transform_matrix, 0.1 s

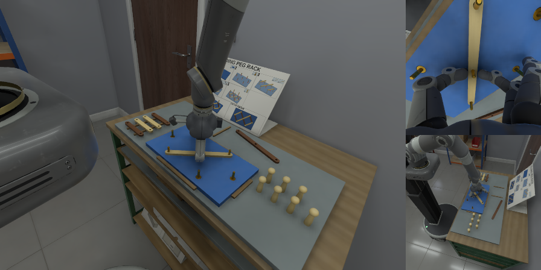R 520 8 46, 8 6 -99, 80 59 10, 20, tips 0 -23 158, 30 110 168, 0 20 160, -30 112 167. Base. Camera 67 -306 493, 69 46 -56, 59 -80 6
matrix: -0.595 0.800 0.080 0.520 0.804 0.591 0.063 0.008 0.003 0.102 -0.995 0.046; gripper: 0.020; thumb: 0.000 -0.023 0.158; index: 0.030 0.110 0.168; middle: 0.000 0.020 0.160; ring: -0.030 0.112 0.167
base: 0.000 0.000 0.000

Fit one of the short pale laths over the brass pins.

matrix: -0.595 0.800 0.080 0.520 0.804 0.591 0.063 0.008 0.004 0.102 -0.995 0.058; gripper: 0.025; thumb: 0.000 -0.026 0.158; index: 0.030 0.123 0.158; middle: 0.000 0.024 0.160; ring: -0.030 0.122 0.159
base: 0.000 0.000 -0.001
